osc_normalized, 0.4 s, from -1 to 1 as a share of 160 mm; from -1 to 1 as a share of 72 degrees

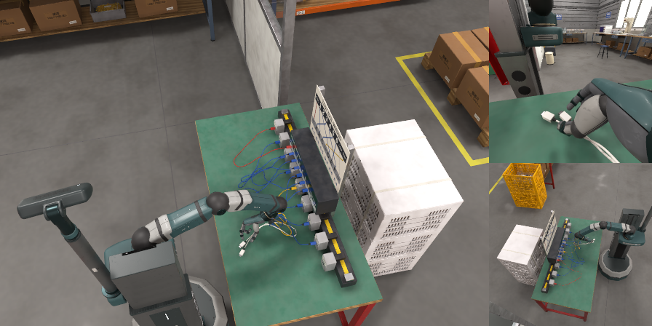R 78 -446 52, -54 37 -76, 56 83 0, 17, tips 15 24 124, 15 69 126, 7 44 74. Base. Camera -812 -225 1874, 59 -14 -80, -27 -96 -2

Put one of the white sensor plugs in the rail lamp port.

[-0.167, 0.166, -0.088, 0.000, -0.001, -0.046, 0.65, 0.000, 0.000, 0.000, 0.000, 0.000, 0.000, 0.000, 0.000, 0.000, 0.000, 0.000, 0.000]
